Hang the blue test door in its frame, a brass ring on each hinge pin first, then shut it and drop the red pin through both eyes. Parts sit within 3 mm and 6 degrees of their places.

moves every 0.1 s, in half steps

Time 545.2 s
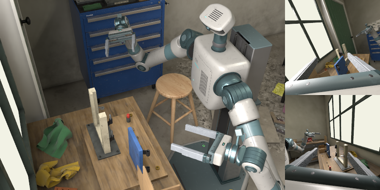C542 R466742605501507400402520500128e497814685 L528732454411507546546522586128e627801435

R501498502 L501498502
B496499503
B485495511
R505498503 B469490522
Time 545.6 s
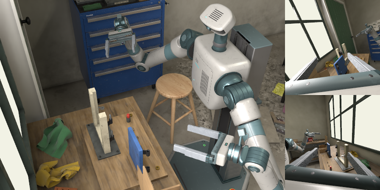C542 R468742603503507400402521498128e498814685 L533732454410507544544521587128e631801437

B456485532
L513492510 B447482537
B445481540
B447482538
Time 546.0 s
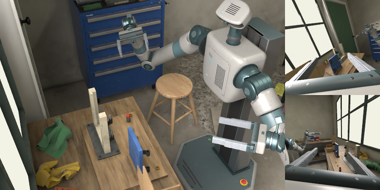C542 R487741605514507401403520488128e506814688 L568731463406507534534522591128e663801455

B454484534
B465488526
B480493516
hold
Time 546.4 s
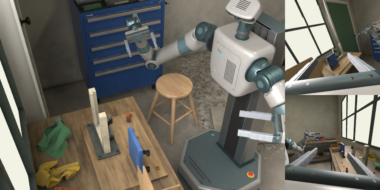C542 R496741606520507402404520481128e511814690 L587731470404507527528522593128e686801470

hold
hold
hold
hold
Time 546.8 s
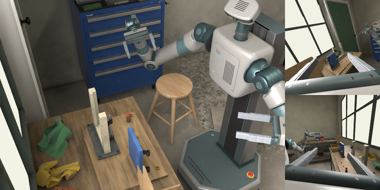C542 R495742605520507402404520482128e510814690 L585732468404507528529522593128e686801470

hold
hold
hold
hold
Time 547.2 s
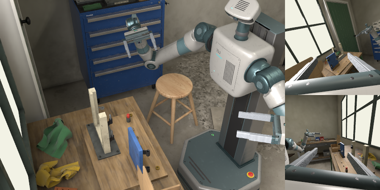C542 R495742605520507402404520482128e510814690 L585732469404507528529522593128e686801470

hold
hold
Re503494516
Re509482550
Re515466582
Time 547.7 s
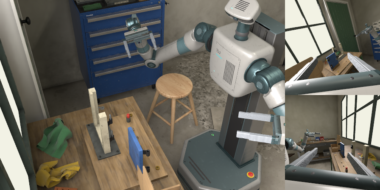C542 R495742605520507402404520482128e511813693 L585732469404507528529522593128e686801470

Re521454601
Re523446604
Re523440601
Re521434595
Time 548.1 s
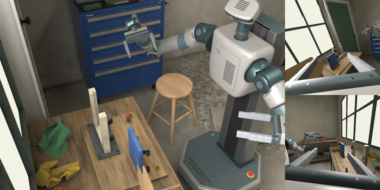C542 R495742605520507402404520481128e514805709 L585732469404507528529522593128e686801470

Re521428590
Re520424585
Re519420578
Re518416574
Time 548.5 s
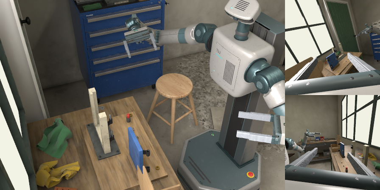C542 R495742605520507402404520481128e517793723 L585732469404507528529522593128e686801470

Re516416565
Re515416558
Re515418551
hold
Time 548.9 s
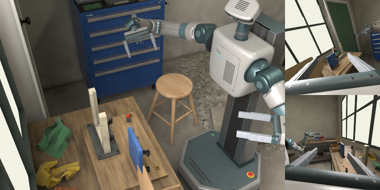C542 R495742605520507402404520481128e520780733 L585732469404507528529522593128e686801470

hold
hold
hold
hold
R500502482504500502495
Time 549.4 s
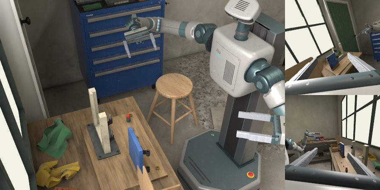C542 R495742605520507402404520482128e521776735 L585732469404507528529522593128e686801470

R499506462507498505483
R498508439511496507500e440494451
R494510426512496508500e426520423
R495512417515494508489e417538400
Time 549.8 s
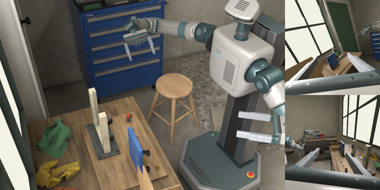C542 R495743597522512403404518481111e513775729 L585732469404507528528522593128e686801470

R492514402516494510500e408542374
R491516384520494512488e400524359
R490518369522494513500
R488518363523494515488
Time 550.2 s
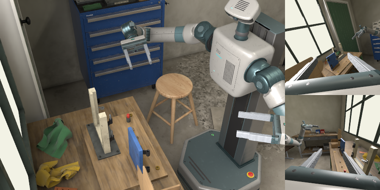C542 R493746580525523406403515479088e498780708 L585732469404507528528522593128e686801470

R489518362523494515500
R488516363523492515488
R488516363525492513500
R485516363525492513488
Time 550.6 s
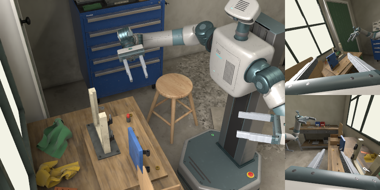C542 R491749557527537411404511475064e485776683 L585732469404507528528522593128e686801470

R485516363525494513500
R484514364523494515500
R485514365523494515500
R483514367523494515500
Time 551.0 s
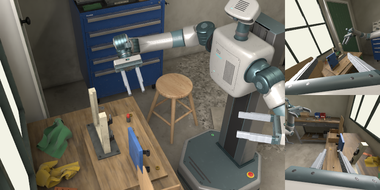C542 R488752534527551418404507472052e479767657 L585732469404507528528522593128e686801470

R483514367523494515500
R483514367523492515497
R483516367523492515500
R485518368523492515500
